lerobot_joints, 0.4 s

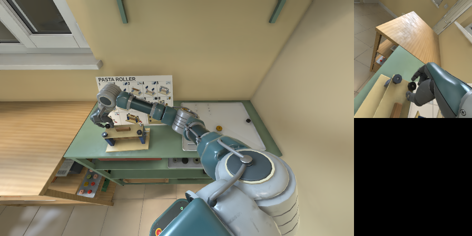R joints 53 21 -46 85 53 -75 -5, 620 4 121, -1 -3 -100, 67 74 -3, 19, tips 14 23 124, 15 71 125, 7 44 72, -10 41 63, -22 39 58. Torso joints 721. Base. Head -39 50. Camera 114 -52 618, 50 -40 -77, -63 -78 0
{"j1.pos": 53.4, "j2.pos": 20.8, "j3.pos": -46.4, "j4.pos": 85.0, "j5.pos": 52.8, "j6.pos": -75.1, "j7.pos": -4.7, "grip.pos": 20, "thumb_x.pos": 14.4, "thumb_y.pos": 23.3, "thumb_z.pos": 123.8, "index_x.pos": 15.4, "index_y.pos": 71.4, "index_z.pos": 125.3, "middle_x.pos": 6.5, "middle_y.pos": 43.8, "middle_z.pos": 72.3, "ring_x.pos": -10.1, "ring_y.pos": 40.6, "ring_z.pos": 62.7, "little_x.pos": -21.5, "little_y.pos": 39.0, "little_z.pos": 57.5, "t1.pos": 721.4, "forward.pos": 0.0, "left.pos": 0.0, "turn_left.pos": 0.0, "pan.pos": -39.0, "tilt.pos": 50.1}

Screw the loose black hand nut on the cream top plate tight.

{"j1.pos": 64.3, "j2.pos": 13.3, "j3.pos": -47.7, "j4.pos": 56.0, "j5.pos": 81.9, "j6.pos": -89.0, "j7.pos": -67.3, "grip.pos": 8, "thumb_x.pos": 15.5, "thumb_y.pos": 33.2, "thumb_z.pos": 123.8, "index_x.pos": 15.3, "index_y.pos": 60.9, "index_z.pos": 125.1, "middle_x.pos": 5.7, "middle_y.pos": 43.8, "middle_z.pos": 74.2, "ring_x.pos": -9.7, "ring_y.pos": 40.4, "ring_z.pos": 65.2, "little_x.pos": -21.5, "little_y.pos": 39.0, "little_z.pos": 59.5, "t1.pos": 721.4, "forward.pos": 0.0, "left.pos": 0.0, "turn_left.pos": 0.0, "pan.pos": -38.9, "tilt.pos": 50.1}
